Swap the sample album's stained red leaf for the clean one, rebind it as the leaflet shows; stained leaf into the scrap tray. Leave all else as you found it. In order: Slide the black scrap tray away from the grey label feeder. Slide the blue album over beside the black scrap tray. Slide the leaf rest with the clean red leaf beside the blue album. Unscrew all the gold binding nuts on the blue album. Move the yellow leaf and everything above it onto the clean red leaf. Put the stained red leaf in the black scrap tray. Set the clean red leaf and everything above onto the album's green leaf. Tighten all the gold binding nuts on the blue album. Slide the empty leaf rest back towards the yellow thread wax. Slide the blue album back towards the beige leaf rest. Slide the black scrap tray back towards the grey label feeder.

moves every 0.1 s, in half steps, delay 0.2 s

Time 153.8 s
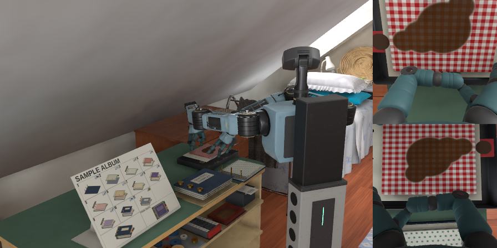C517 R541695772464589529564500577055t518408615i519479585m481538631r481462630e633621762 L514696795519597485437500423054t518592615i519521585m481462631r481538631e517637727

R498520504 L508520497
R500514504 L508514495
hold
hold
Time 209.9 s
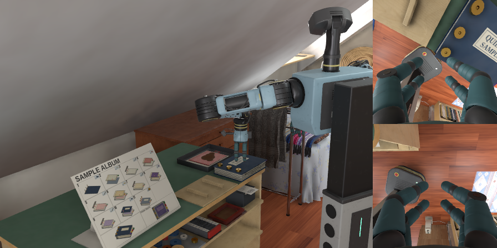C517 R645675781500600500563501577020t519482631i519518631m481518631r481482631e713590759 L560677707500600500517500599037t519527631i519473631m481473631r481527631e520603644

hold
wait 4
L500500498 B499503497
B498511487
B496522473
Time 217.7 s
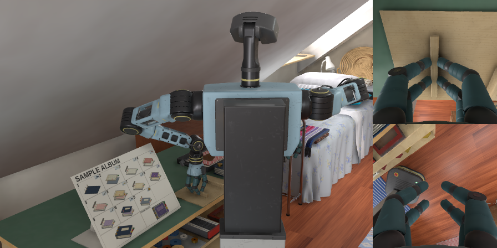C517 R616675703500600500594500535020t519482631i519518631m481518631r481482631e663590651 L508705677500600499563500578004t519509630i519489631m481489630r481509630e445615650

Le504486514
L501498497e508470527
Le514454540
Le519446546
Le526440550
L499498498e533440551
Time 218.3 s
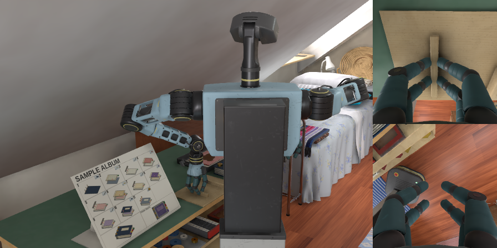C517 R616675703500600500594500535020t519482631i519518631m481518631r481482631e663590651 L508705677500600500563500578004t519509630i519489631m481489630r481509630e446611654

Le541432554
Le550432554
L497498499e545444543
Le530466526
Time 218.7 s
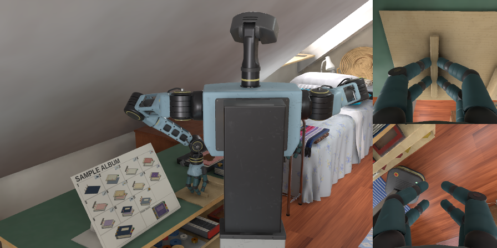C517 R616675703500600500594500535020t519482631i519518631m481518631r481482631e663590651 L508705677501600500563500578004t519509630i519489631m481489630r481509630e451601662

hold
hold
hold
hold
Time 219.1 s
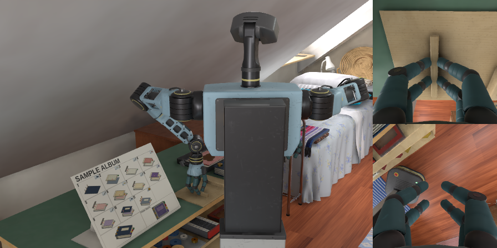C517 R616675703500600500594500535020t519482631i519518631m481518631r481482631e663590651 L508705677500600499563500578004t519509630i519489631m481489630r481509630e457594667

hold
L490498507e487504491
L479498516e473510480
L460498532e457518465
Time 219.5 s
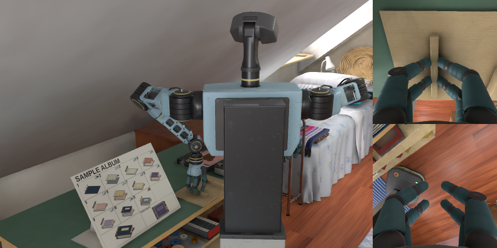C517 R616675703500600500594500535020t519482631i519518631m481518631r481482631e663590651 L508705677500600499563500578004t519509630i519489631m481489630r481509630e457593668

L442500545e455520459
L428500554e452520454
L423498558e456522454
L422498559e462522456
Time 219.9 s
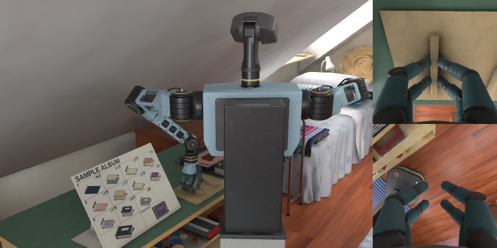C517 R616675703500600500594500535020t519482631i519518631m481518631r481482631e663590650 L501705683500600499563501578004t519509630i519489631m481489630r481509630e451596663

L420500560e473518466
L421500562
L422500561
L422500561
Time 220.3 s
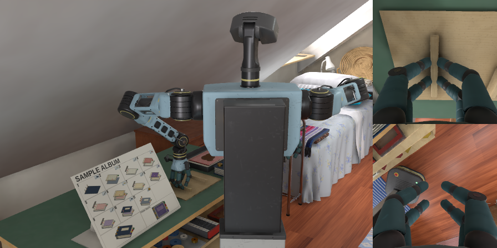C517 R616675703500600500594500535020t519482631i519518631m481518631r481482631e663590650 L488705693500600499563501578004t519509630i519489631m481489630r481509630e445599656

L422500561
L422500561
L421500562
L422498561
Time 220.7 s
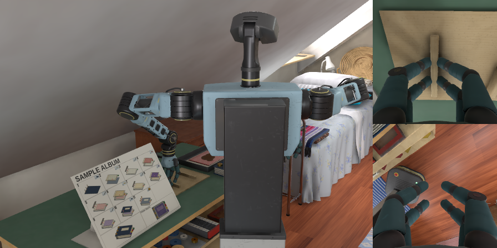C517 R616675703500600500594500535020t519482631i519518631m481518631r481482631e663590651 L475705704500600499563501578004t519509630i519489631m481489630r481509630e444600654

L422500561
L423500556
L420500551
L416500533
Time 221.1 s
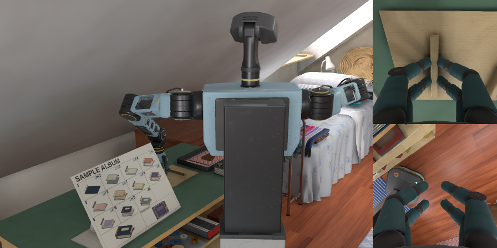C517 R616675703500600500594500535020t519482631i519518631m481518631r481482631e663590651 L462705714500600499563501578004t519509630i519489631m481489630r481509630e445602656

L413500512
L411500489
L411500471
L417500450
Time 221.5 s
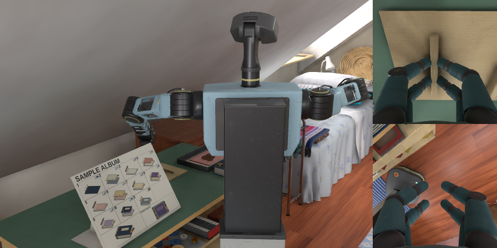C517 R616675703500600500594500535020t519482631i519518631m481518631r481482631e663590650 L448705720501600499563500578004t519509630i519489631m481489630r481509630e448605657

L426500435
L432500426
L437500421
L438500419
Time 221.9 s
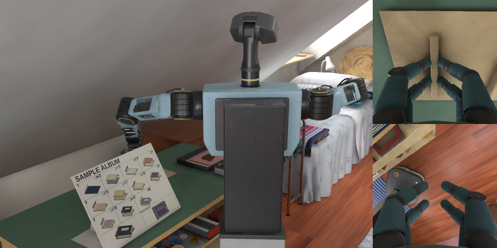C517 R616675703500600500594500535020t519482631i519518631m481518631r481482631e663590650 L436705714500600499563500578004t519509630i519489631m481489630r481509630e443604652

L438500419
L438500419
L439500418
L439500418
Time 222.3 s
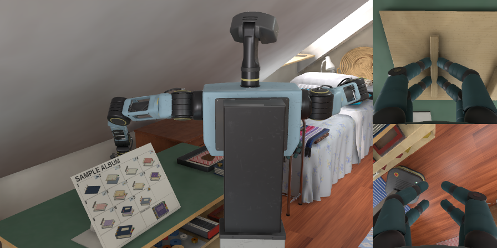C517 R616675703500600500594500535020t519482631i519518631m481518631r481482631e663590651 L425705701500600500563500578004t519509630i519489631m481489630r481509630e436602642

L439500418
L438500419
L438500421
L438500421
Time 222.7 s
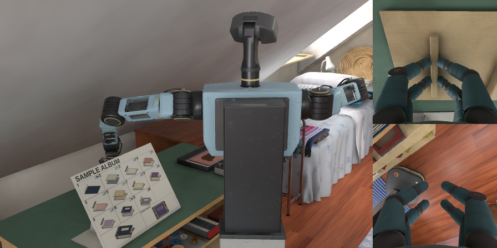C517 R616675703500600500594500535020t519482631i519518631m481518631r481482631e663590651 L413705686500600500563500578004t519509630i519489631m481489630r481509630e432599632

L438500421
L438500419
L438500419
L438500419
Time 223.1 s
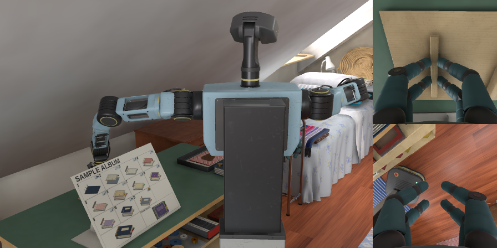C517 R616675703500600500594500535020t519482631i519518631m481518631r481482631e663590651 L403705673500600500563500578004t519509630i519489631m481489630r481509630e429597625

L438500421
L438500419
L436500420
L437500421
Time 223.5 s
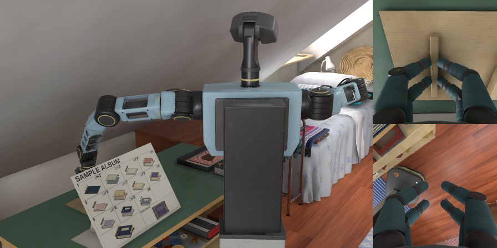C517 R616675703500600500594500535020t519482631i519518631m481518631r481482631e663590651 L394705662500600500563500578004t519509630i519489631m481489630r481509630e428595620

L438500421
L438502421
L442502423
L451500439
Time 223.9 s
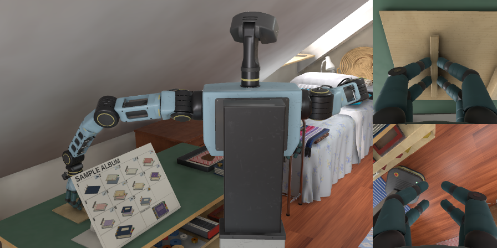C517 R616675703500600500594500535020t519482631i519518631m481518631r481482631e663590651 L382705647501600499563500578004t519509630i519489631m481489630r481509630e428596619

L464500455501502502500
L479500474
hold
hold
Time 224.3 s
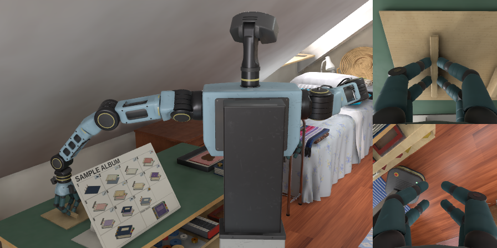C517 R616675703500600500594500535020t519482631i519518631m481518631r481482631e663590651 L374705638500600500563500578004t519509630i519489631m481489630r481509630e429599620

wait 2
Lt500479488i500532479m500531480r500470480
Lt500499500i500499500m500501500r500501500
Lt500502500i500498500m500498500r500502500
Lt500504500i500496500m500496500r500504500
Lt500510500i500491500m500490500r500510500
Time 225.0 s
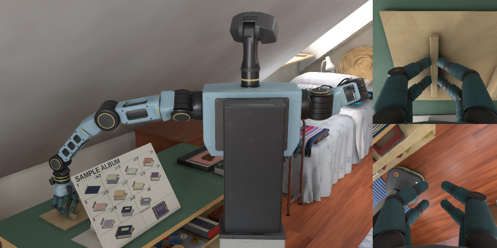C517 R616675703500600500594500535020t519482631i519518631m481518631r481482631e663590651 L373705637500600500563500577006t519510630i519488631m481488630r481510630e429600621

Lt500512500i500489500m500489500r500512500
Lt500509501i500493500m500492500r500509500
Lt500504501m500497500r500504500
hold
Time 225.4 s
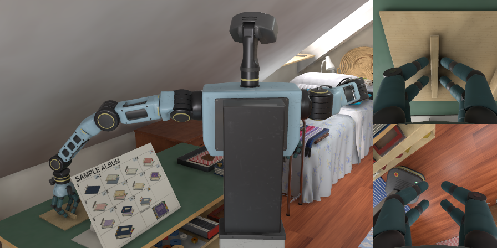C517 R616675703500600500594500535020t519482631i519518631m481518631r481482631e663590651 L373705637500600500563500577023t519519630i519480631m481480631r481519631e429600621

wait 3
L503498496
hold
hold
L504498498
hold
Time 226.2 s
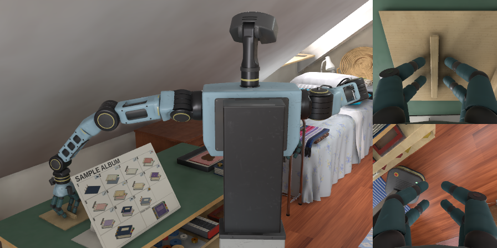C517 R616675703500600500594500535020t519482631i519518631m481518631r481482631e663590651 L373705637500600500563500577030t519523631i519477631m481477631r481523631e429599620

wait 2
L501490497
L501478497
L501460497
L501444497
L502432499
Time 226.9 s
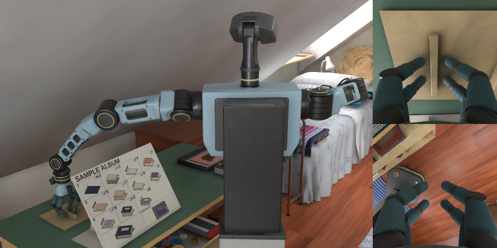C517 R616675703500600500594500535020t519482631i519518631m481518631r481482631e663590651 L373704637500600500563500577030t519523631i519477631m481477631r481523631e429598620

L502426499
L504426498
L502428499
L502442499
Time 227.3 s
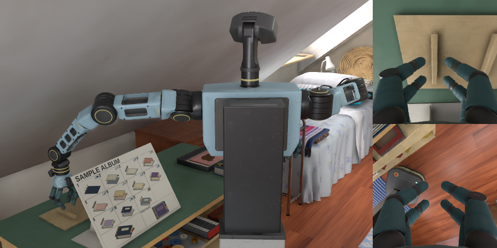C517 R616675703500600500594500535020t519482631i519518631m481518631r481482631e663590651 L373694637500600500563500577030t519523631i519477631m481477631r481523631e428590612

L501456497
L501474497
hold
hold
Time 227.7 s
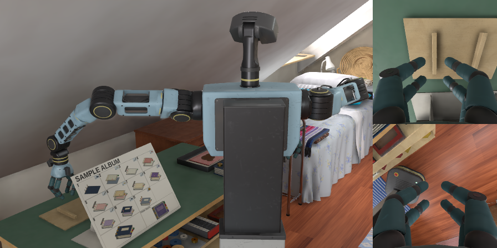C517 R616675703500600500594500535020t519482631i519518631m481518631r481482631e663590651 L373684637500600500563501577030t519523631i519477631m481477631r481523631e428584607

hold
B501500500
B506496500
B515489500
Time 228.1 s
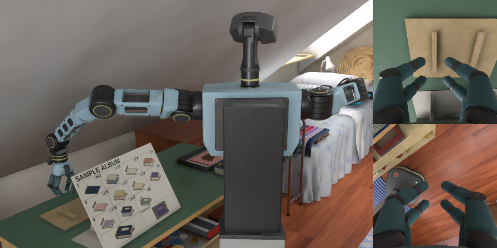C517 R616675703500600500594500535020t519482631i519518631m481518631r481482631e663590651 L373682637500600500563500577030t519523631i519477631m481477631r481523631e428583606

B526482501
B536476501
B544471501
B549467501
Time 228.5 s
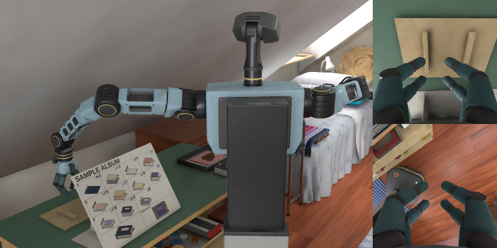C517 R621674710500600501593500536020t519482631i519518631m481518631r481482631e668590656 L379683643500600500563500578030t519523631i519477631m481477631r481523631e433583612

B551465501
B551465501
B549467501
B544471501
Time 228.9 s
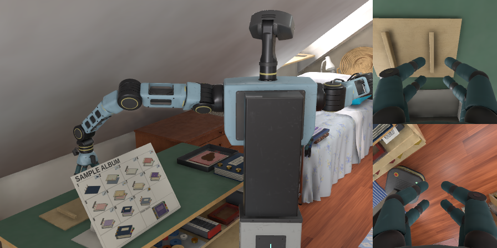C517 R638675732500600500593500536020t519482631i519518631m481518631r481482631e683590676 L395682664500600500563500578030t519523631i519477631m481477631r481523631e448583631

B536475501
B527481501
B517488500
hold
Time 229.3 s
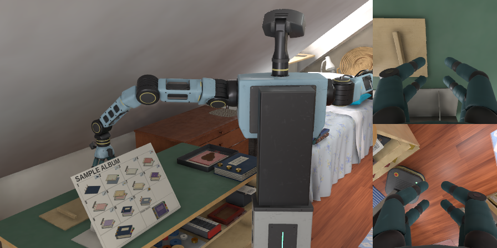C517 R650676748500600500593501536020t519482631i519518631m481518631r481482631e697590695 L408682679500600499563501578030t519523631i519477631m481477631r481523631e462583649

hold
hold
hold
hold
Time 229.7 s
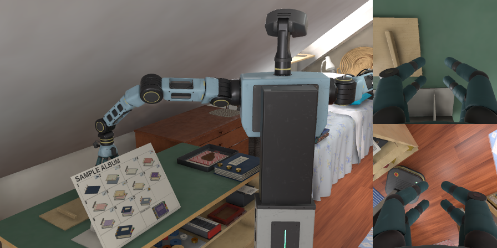C517 R653675751500600500593500536020t519482631i519518631m481518631r481482631e701590699 L411682683500600500563500578030t519523631i519477631m481477631r481523631e466583653

hold
L504496498500500500500
hold
hold
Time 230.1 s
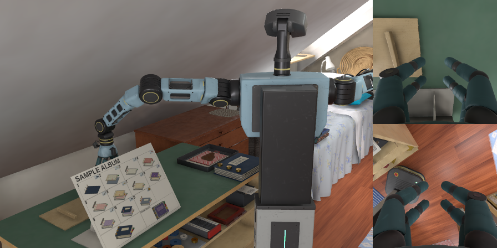C517 R653675752500600500593500536020t519482631i519518631m481518631r481482631e700590699 L411682683500600500563500578030t519523631i519477631m481477631r481523631e466583653

hold
hold
hold
hold
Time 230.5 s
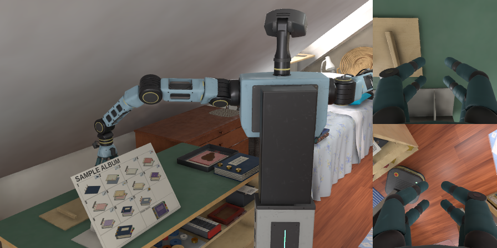C517 R652675751500600500593500536020t519482631i519518631m481518631r481482631e700590699 L410682683500600500563500578030t519523631i519477631m481477631r481523631e466583653

L512496508500498500500t500507500i500492500m500493500r500508500
L528494522500494500500t500519500i500481500m500481500r500519500
L552492546500488500500t500530500i500470500m500470500r500530500
L572488566500484500500t500536500i500463500m500463500r500537500
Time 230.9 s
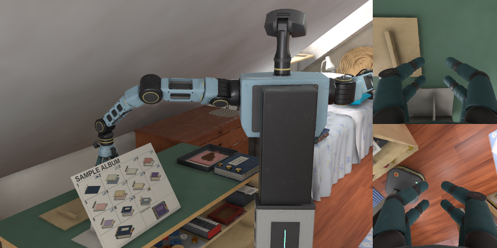C517 R652675751500600500593500536020t519482631i519518631m481518631r481482631e700590699 L411682683500600500562500578037t519527631i519474631m481474631r481526631e466583653

L590486580500480500500
L598484589502478499500
L603484594502476499500
L603484596502476499500
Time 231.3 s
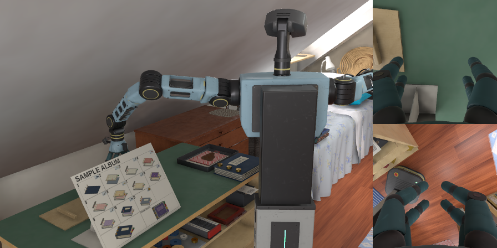C517 R652675751500600500593500536020t519482631i519518631m481518631r481482631e700590699 L423681695500600499555501584111t519565632i519437632m481438632r481563632e466579652

L603484596502476499500
L604484593502476499500
L609484584501474497500
L613486574501470497500
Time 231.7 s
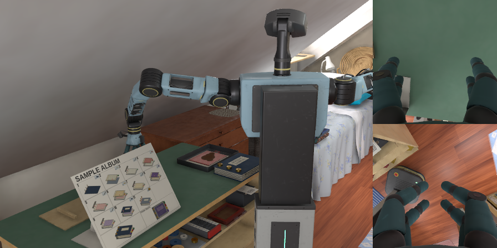C517 R652675751500600500593500536020t519482631i519518631m481518631r481482631e700590699 L440678711500600500543500591112t519566631i519434631m481434631r481566631e466577655

L622490554500464500500e497520517
L630492535500460500500e497518508
L638494518500456500500e498514510
L641494510502452499500
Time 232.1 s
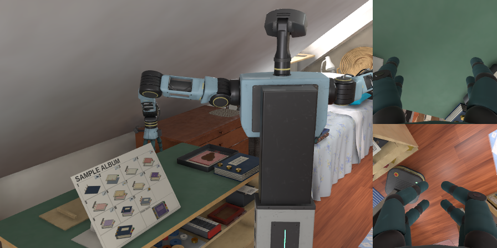C517 R652675751500600500593500536020t519482631i519518631m481518631r481482631e700590699 L459676723500600500526500597112t519566631i519434631m481434631r481566631e466579659

L641496506502452499500
L641496506501452497500
L641496506499452498500
L641496506499450498500
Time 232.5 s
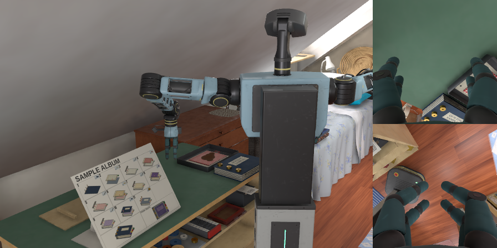C517 R653675751500600500593500536020t519482631i519518631m481518631r481482631e700590699 L482676725500600500499500600112t519566631i519434631m481434631r481566631e465582660

L644496506499450498500
L644496506501452497500
L643496505502452499500
L641496506500452500500
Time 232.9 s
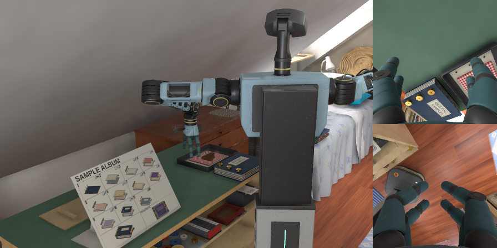C517 R653675751500600500593500536020t519482631i519518631m481518631r481482631e700590699 L506675727500600500471500596112t519566631i519434631m481434631r481566631e466590667

L641496506500450500500
L641496506499452498500e554590588
L637496505499454498500
L628496505500456500500
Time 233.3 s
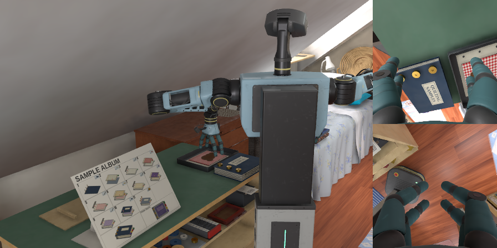C517 R653675751500600500593500536020t519482631i519518631m481518631r481482631e700590699 L530675728500600500446500584112t519566631i519434631m481434631r481566631e470604679

L605496503500464500500
L575496501502474499500
L544498500
hold
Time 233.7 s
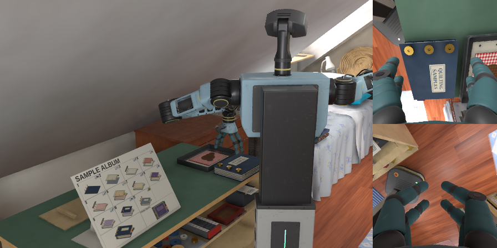C517 R653675751500600500593500536020t519482631i519518631m481518631r481482631e700590699 L550674729500600500427500569112t519566631i519434631m481434631r481566631e481617693

hold
hold
hold
hold
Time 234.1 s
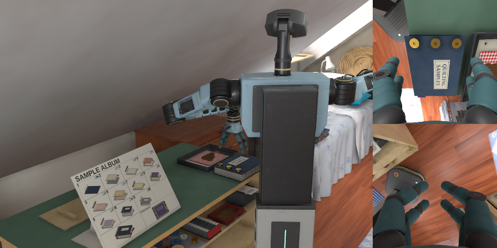C517 R653675751500600500593500536020t519482631i519518631m481518631r481482631e700590699 L554674729500600500424500566112t519566631i519434631m481434631r481566631e485620696

hold
L497500497
hold
hold
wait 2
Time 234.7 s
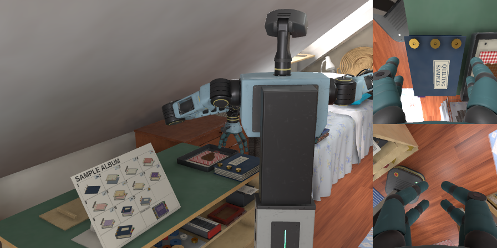C517 R653675751500600500593500536020t519482631i519518631m481518631r481482631e700590699 L553674729500600500425500566112t519566631i519434631m481434631r481566631e484620696

L508502507
L518506520
L535512539
L547518555
L559522565
